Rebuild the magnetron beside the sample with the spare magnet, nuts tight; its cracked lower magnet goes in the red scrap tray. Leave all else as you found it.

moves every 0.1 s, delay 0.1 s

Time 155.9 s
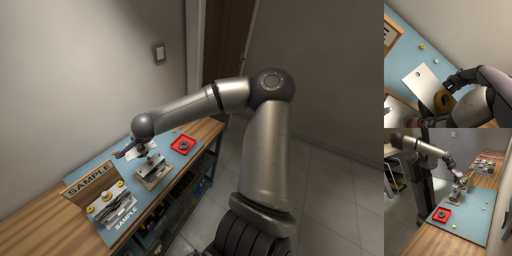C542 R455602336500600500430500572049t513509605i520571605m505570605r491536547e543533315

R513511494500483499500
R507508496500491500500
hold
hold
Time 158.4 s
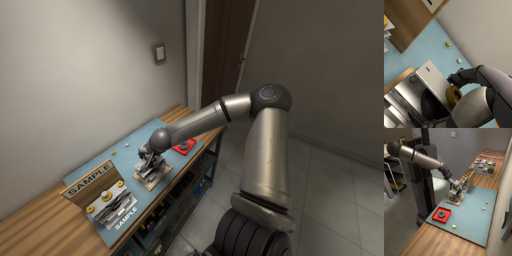C542 R458617334500600499419501558061t512503605i520576605m505576605r492535549e545541320

Rr500499505
R500498499
R500495499
R500490499t500503500i500495500m500496500r500500502
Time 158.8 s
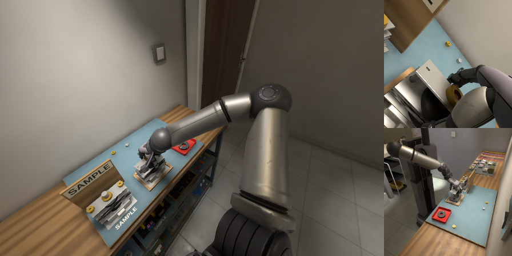C542 R458617334500600499419501558064t512501605i520577605m505577605r492534554e545540320

R499483499t500511500i500488500m500488500
R499478499i500488500m500488500
R499476499t500510500i500488500m500488500
R499478498t500510500i500501500m500488500
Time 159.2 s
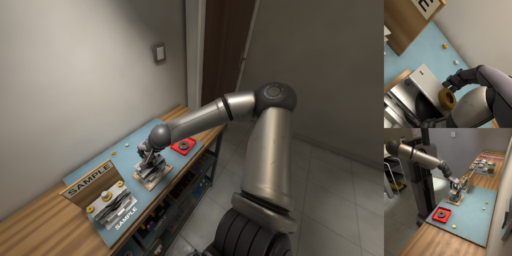C542 R458613334500600499419500558047t512509605i520568605m505568605r492534556e547539319

R499484499t500510500m500488500
R499491499t500510500m500490500
Rt500510500
Rt500502499i500496500m500499499
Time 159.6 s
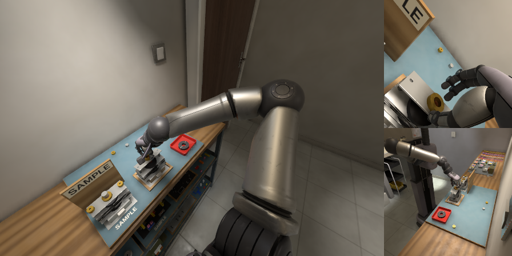C542 R458607334500600499419501558030t512520605i520568605m505555606r492534556e548537317

Rt501505498i499492499m500497498r500500498
Rt500503500i500493500m500499500r500499500
Rt500502500i500488500
Rt500501501i500490501r500500501
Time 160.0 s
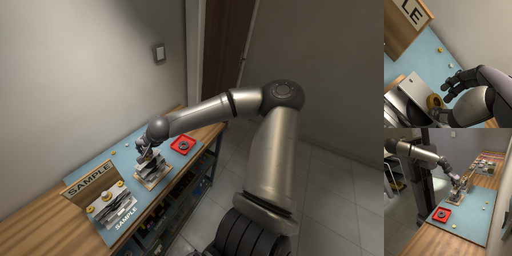C542 R458607334500600499419501558018t513526604i520562605m505552605r492534555e548537317

Rt500501500i500499500m500498500
Rt500504499i500502499m500498499r500501499
R500498499501501500500t500497500i500508500m500505500
Rt500482501i500516500m500519501r500500499
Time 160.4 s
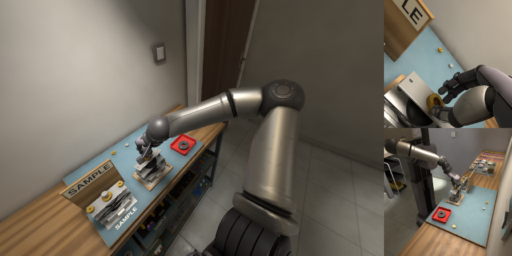C542 R458607334500600499419501558014t513528604i520557605m505550605r492534555e548537317

R500498499501501500500t500472501i500521501m500528501r500500501
R499500499501501500500t500475500i500517500m500523500
R499499499
Rm500505499
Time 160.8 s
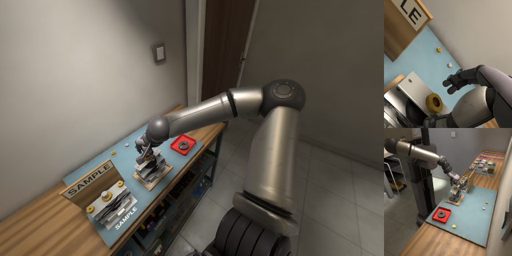C542 R458606334500600500420500560062t513503605i520578606m505577606r492534555e548536317

hold
R500500499
R500501499
hold
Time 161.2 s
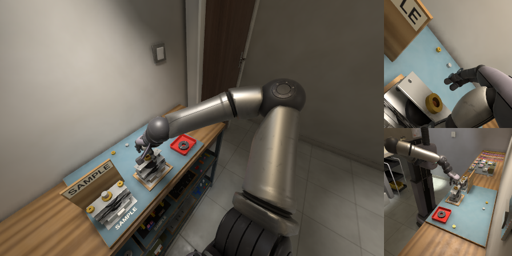C542 R458606334500600501420500560068t513499605i520579606m505579605r492534556e548536317

R499501499
hold
hold
hold
R500506499t500503500m500498500
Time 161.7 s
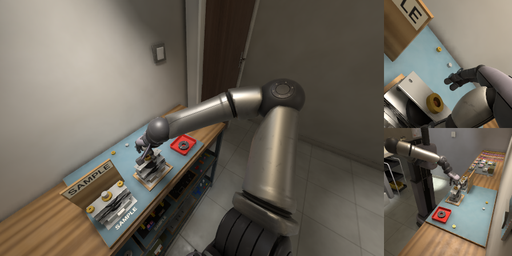C542 R458607334500600500420500560068t513499605i520579606m505579605r492534556e548536317

R500513500t500510501i500496500m500495500r500500498
R500520500499500499500t500504500i500499500m500498500r500500499
R500523499t500498500m500501500r500499500
R500520499r500500501
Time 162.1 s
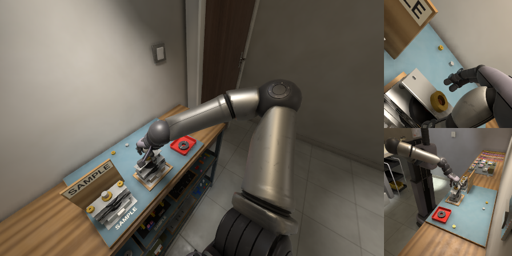C542 R458610334500600500420500560060t513505605i520577606m505576605r492534555e547537318

R500516499t500502500i500497500m500495500r500500501
R499510499t500510500i500490500m500492500
R499505499t500502500i499500500m500499500
Rt500508500i500497500m500497500r500500499
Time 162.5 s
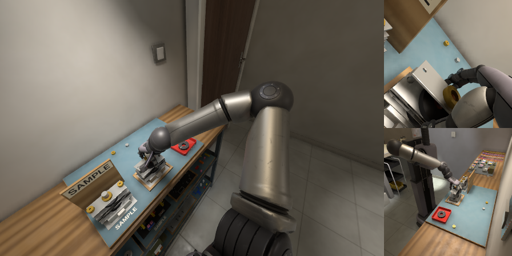C542 R458617334501600499420501560058t513504605i520575606m505574605r492534556e545539320

Rt500498500i500501500r500499500
Rt500507500i500495500m500494500r500500499
Rt501514499i499493500m500492499r500500497
Rt501520497i499490499m500490498
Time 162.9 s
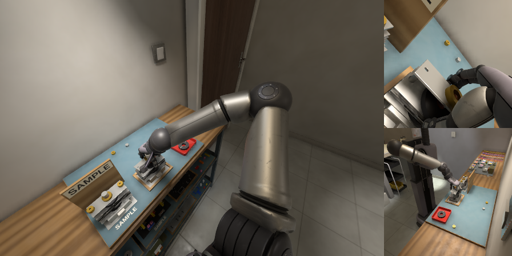C542 R458617334501600499420501560052t512507605i520572606m505571605r492534555e544539320

hold
Rt501520497i500490499m500489498r500500498
Rr500500498
Rm500489498r500500498
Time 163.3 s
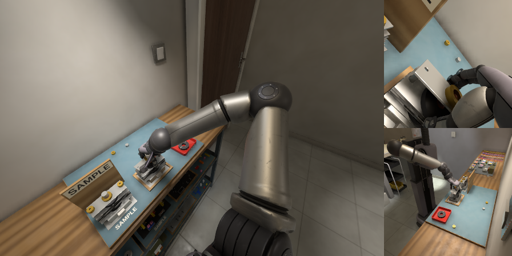C542 R458617334501600499420501560049t513509605i520571605m505570605r492534552e544539320

Ri499490499r500500498
R499495499
R500491499r500501498
R500488499
